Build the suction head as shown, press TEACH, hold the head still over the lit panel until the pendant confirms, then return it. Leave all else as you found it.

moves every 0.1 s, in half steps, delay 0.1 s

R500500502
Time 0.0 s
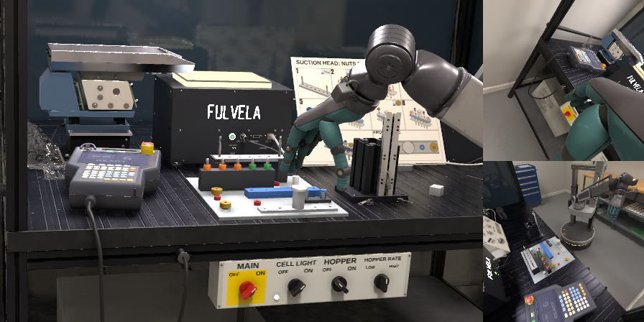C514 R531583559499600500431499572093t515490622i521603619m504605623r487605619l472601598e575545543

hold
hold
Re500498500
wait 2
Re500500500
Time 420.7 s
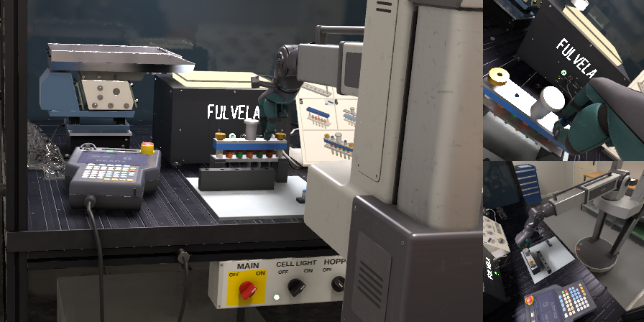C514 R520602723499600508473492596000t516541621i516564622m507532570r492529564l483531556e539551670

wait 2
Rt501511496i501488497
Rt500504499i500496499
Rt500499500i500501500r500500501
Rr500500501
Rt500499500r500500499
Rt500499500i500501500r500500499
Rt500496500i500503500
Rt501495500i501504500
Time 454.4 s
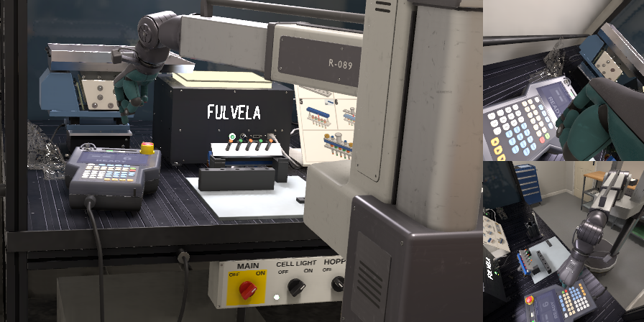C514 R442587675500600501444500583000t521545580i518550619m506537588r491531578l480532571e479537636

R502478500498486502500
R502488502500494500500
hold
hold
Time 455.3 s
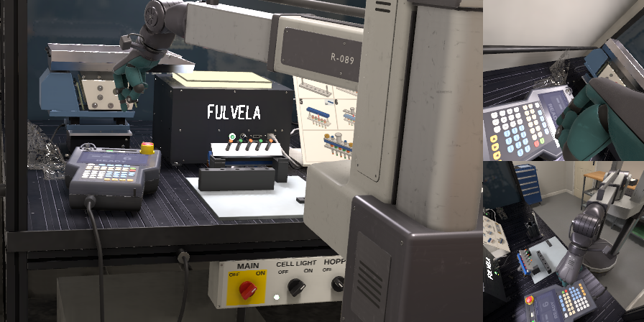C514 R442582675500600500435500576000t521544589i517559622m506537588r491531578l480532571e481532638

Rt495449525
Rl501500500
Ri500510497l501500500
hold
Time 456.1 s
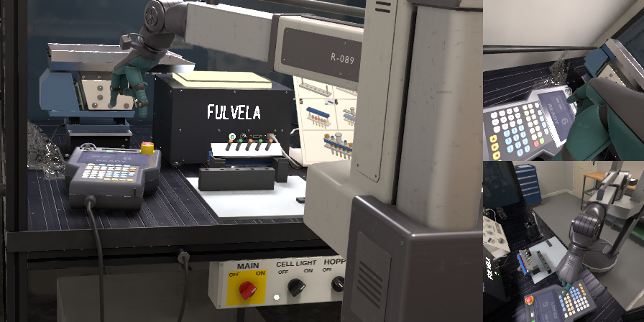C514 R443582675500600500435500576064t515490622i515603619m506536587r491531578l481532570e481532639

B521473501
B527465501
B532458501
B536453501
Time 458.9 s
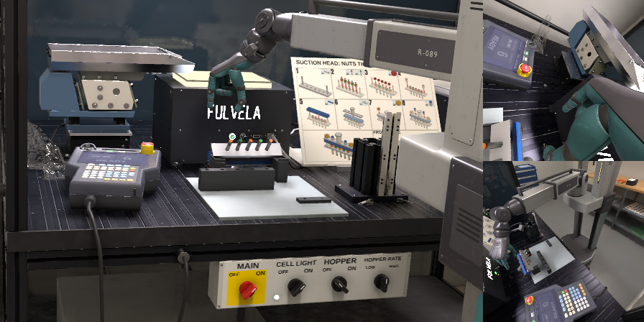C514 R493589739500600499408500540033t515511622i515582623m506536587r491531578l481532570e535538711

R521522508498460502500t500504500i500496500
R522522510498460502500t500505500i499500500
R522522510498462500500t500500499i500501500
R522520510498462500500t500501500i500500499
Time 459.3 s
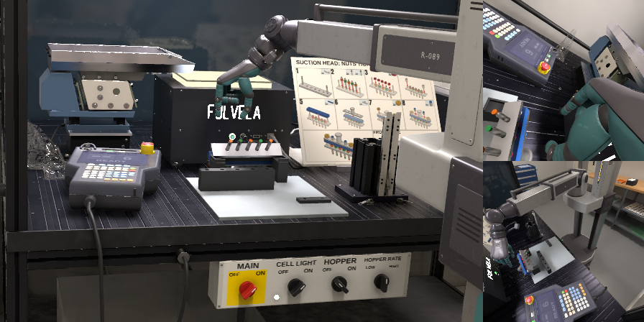C514 R498594740500600498401500512025t515517622i515578623m506536587r491531578l481532570e540542720

R521520508498462502500t500501500i500501500
R523520509498462502500i500499500
R522520510498464500500t500503500i500497500
R517514509498472500500t500502499i500494499m500500499r500500499
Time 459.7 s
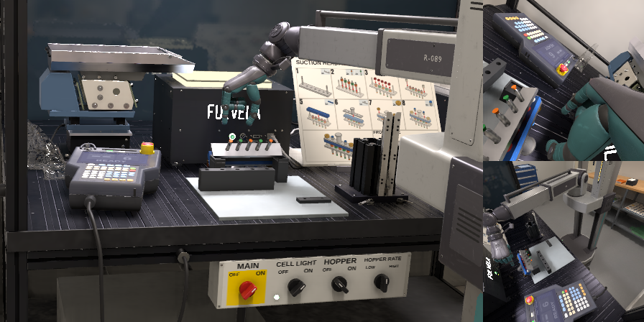C514 R502598742500600497401500484024t515518622i515579623m506536587r491531578l481532570e542546729

R511510506498482500500t500499500i500504500m499500500r500500499
R507504503498492500500t500501500i500503500m500500501r500500499
Rt500499500i500501500m500500501r500501500
Rt500506499i500491499m500499499r500500499l501500499
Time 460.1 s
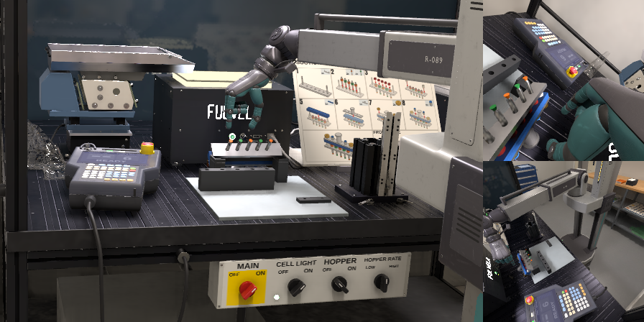C514 R504600743501600496404500473023t515519622i515579623m506536587r491531578l481532570e542548735

Rt500501500i500501500m500500499r500500501l501500500
R502502500t500502500i499500500r500499500
R502512500498500500500t500503500i500498500
R500524500494500499500t500503500
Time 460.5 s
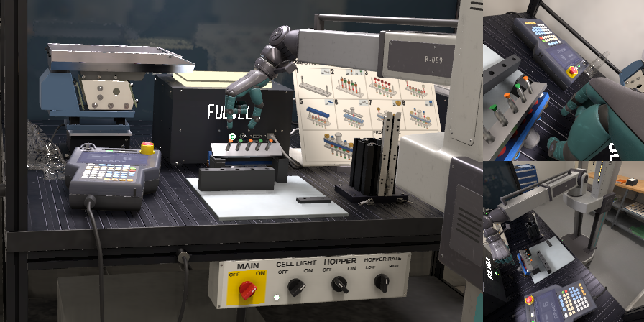C514 R504601743501600496404500473019t515522622i515576623m506536586r491531578l482532570e542548735

R500536502491500496500i500496500
R502544502489500496500t500502500i500497500r500500499
R502548502488500498500t501508498i501492499m500499497r500499497l501500498
R502546502488500498500t500500501i500499500m500500501r500501500l500500501
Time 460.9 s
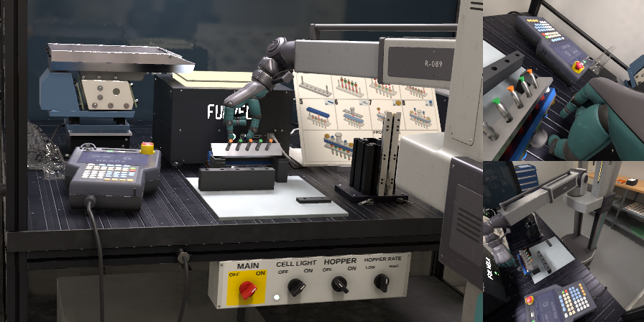C514 R504609743503599489404500473013t515525622i515571623m506536586r491531578l482532570e541555738

R502534502490500498500t500502500i500498500m500500501r500500499l500500501
R502522502494500499500t500506498i500494499m500499498r500500497l501500498
Rt499498500i499502500m500500501r500500501l501501501
Rr500500501
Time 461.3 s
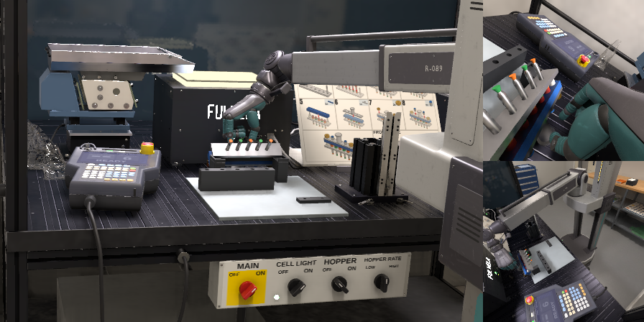C514 R504616743504599483404500473005t516530620i516565622m506536585r491531576l482532569e540562741

Rm500501502
Rt500497501l500500501
hold
R502500500
R502502500498500500500
R502508498496500499500
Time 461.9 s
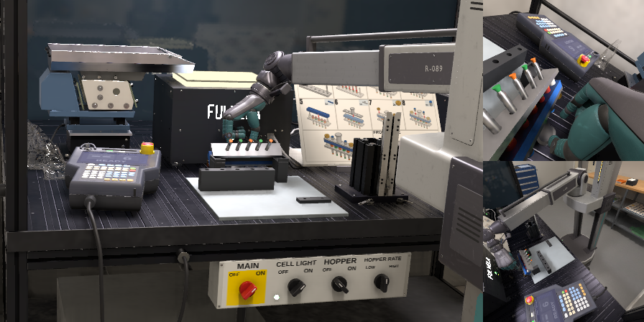C514 R504616742504599484404500473014t515524622i515570623m506536587r491531578l482532570e540563741

R502514498494500499500
R503520496493500497500
R503524496493500497500
R501524494492500498500
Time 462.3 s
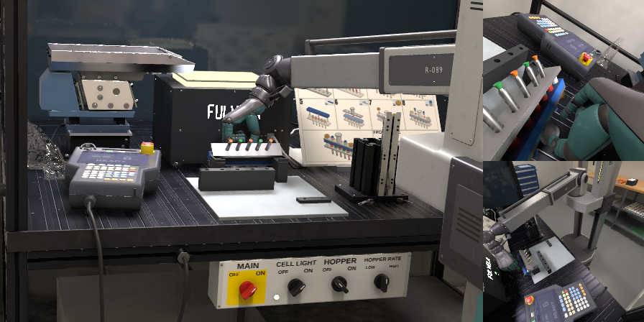C514 R504619742506598480404500473014t515524622i515570623m506536587r491531578l482532570e540566742

R503520496494500499500
R502512498496500499500
R502506498
R502502498498500500500
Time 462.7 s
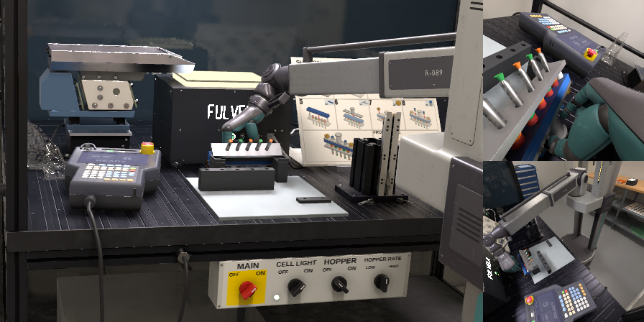C514 R504623741507597476404500473014t515524622i515570623m506536587r491531578l482532570e539570743

R502500500
hold
hold
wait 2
R502504500
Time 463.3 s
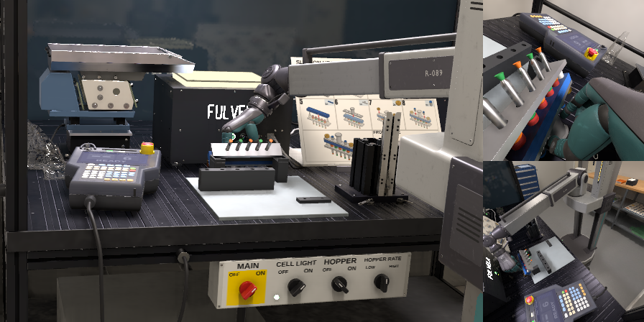C514 R504623740507597475404500473014t515524622i515570623m506536587r491531578l482532570e539571743

R502508498
R502510498
R502508498
R502508498
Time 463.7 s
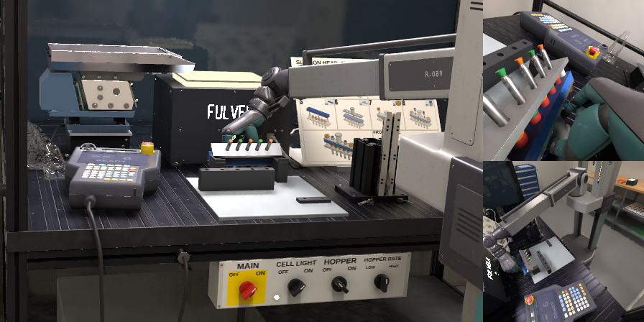C514 R504625740507597475404500473014t515524622i515570623m506536587r491531578l482532570e539572743

R502506498
R502506500
R502504500
hold
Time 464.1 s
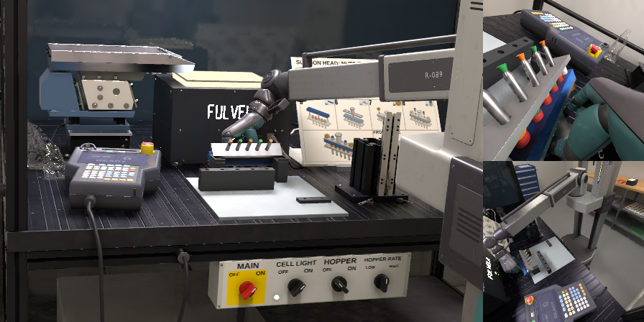C514 R505627740507597475404500473014t515524622i515570623m506536587r491531578l482532570e539573743

hold
Rt500503500i500501500
Rt500506500i500498500
Rt500506500
Rt500505500
Rt500500499i500497500
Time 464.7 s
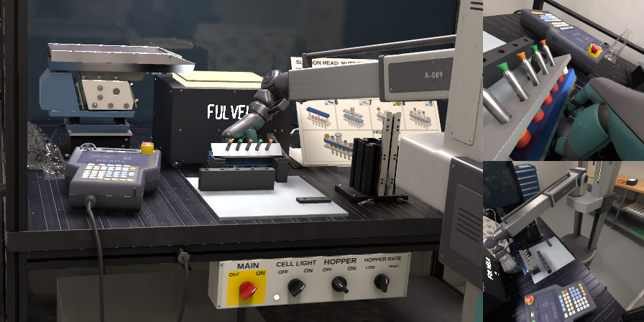C514 R505627740507597475404500473010t515528622i515569623m506536587r491531578l482532570e539573743

Rt500499499
Ri500497500
Ri500496500
Ri501495499
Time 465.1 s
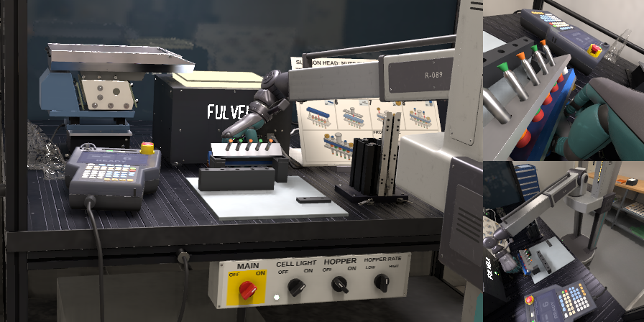C514 R505627740507597475404500473009t515527622i515566623m506536587r491531578l482532570e539573743

Rt502515496i503484497m500499498r500500498l501500499
Rt504531487i506469489m500498496r500499496l501499496
Rt506541477i508458479m500498496l502499496
Rt506540478m500498496r500499496l502499496
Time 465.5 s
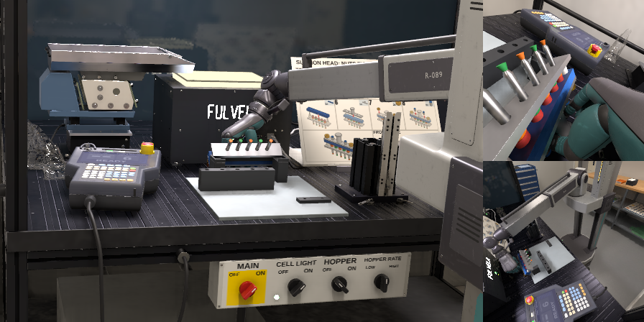C514 R504627740507597475404500473005t515529622i516563622m506536585r491531577l482532569e539574743

Rt506541477i509457478m500498496r500499496l502500496
Rm500498496r500499496l501499496
Rm500499496r500499496l501499496
Rm501499496r500499496l501499496
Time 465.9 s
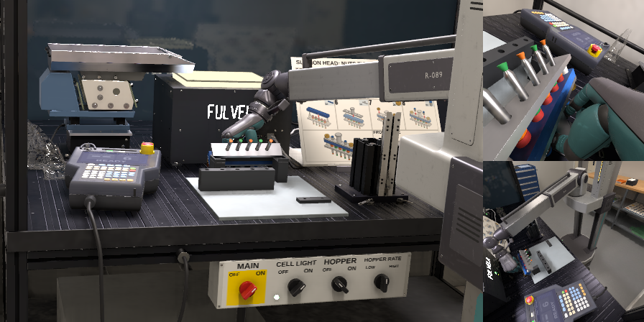C514 R505627739507597475404500473003t515530621i516563622m506533580r492530573l484531563e539574743

Rm501499496r500499496
Rm500499496r500499496
Rm500499496r500499496l500501499
hold
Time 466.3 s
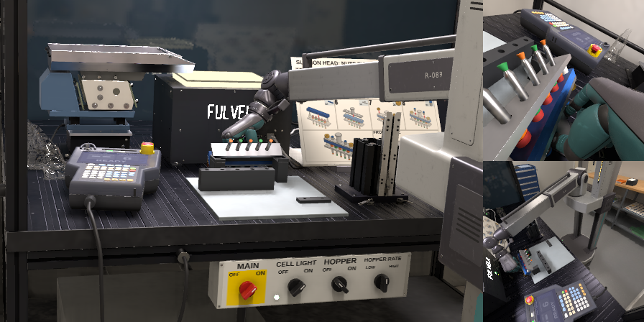C514 R505627739507597475404500473002t515530621i516563622m507532574r492528568l484530559e539574743

Rm500500497r500500496l500501499
R502496502
hold
Rm500501498r500501497
hold
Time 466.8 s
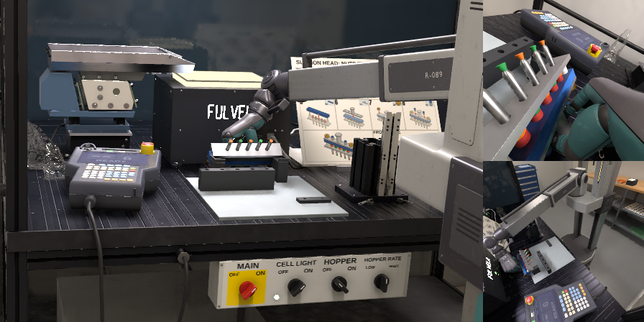C514 R505627740507597475404500473002t515530621i516563622m507532571r492528565l483531557e539573743

hold
R502494502504502503500
R501488504507502503500
R501482506513500505500
R499478506515500505500
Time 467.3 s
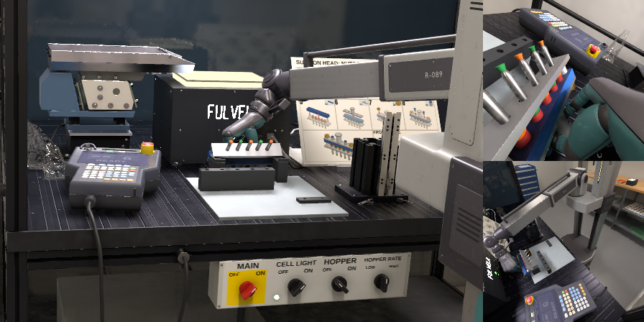C514 R505626740506597477403500474003t515530621i516563622m507533570r492529564l483531557e540572742

R499474506517500505500
R501470504519500506500
R502468502521500506500
R502466500521500506500
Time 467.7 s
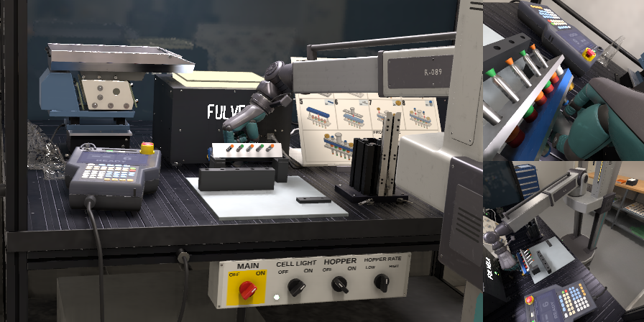C514 R504621742503599490404500474003t514530621i516563622m507533570r492529564l483531557e541567737

R502466500521500506500
R502466498521500506500
R503468496521500506500
R503470493521500508500
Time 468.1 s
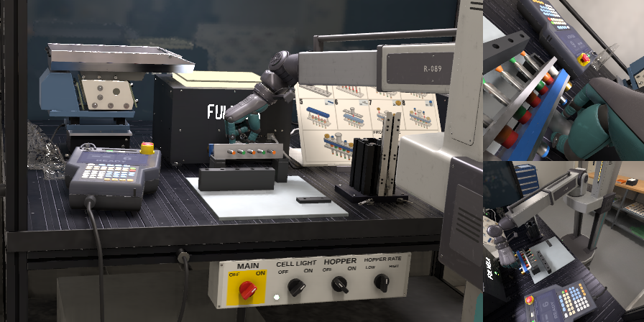C514 R504615742498600507403500474003t514530621i516563622m507533570r492529564l483531557e544560729

R504472491521498508500
R504472491519500506500
R503478493516500503500
R503484494510500502500
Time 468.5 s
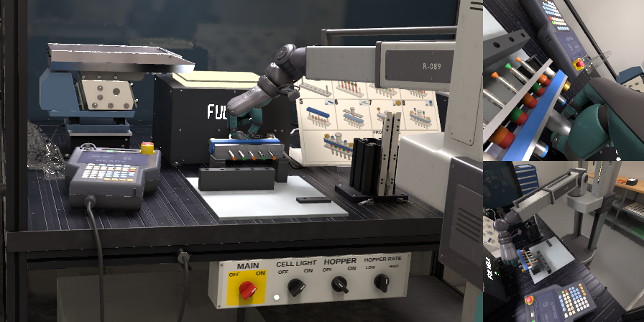C514 R504609741494597522403500474003t514530621i516563622m507533570r492529564l483531557e547556721

hold
hold
hold
hold
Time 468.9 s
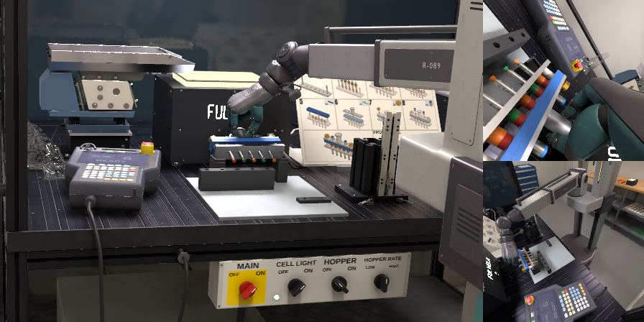C514 R504608741493596527403500474003t514530621i516563622m507533570r492529564l483531557e547555718

R505492497504500503500
R506486491509500504500
R505480487515500505500
R505478483519500506500t509540477i509458478
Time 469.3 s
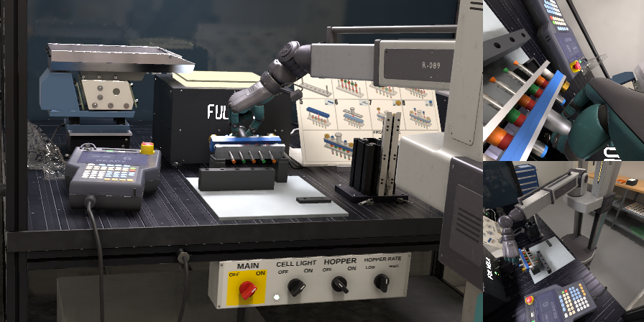C514 R505606740491595531403500474003t514530621i516563622m507533570r492529564l483531557e549554715

R508476479519500506500
R509478477520498504500
R509482477520500504500
R507484477519500506500
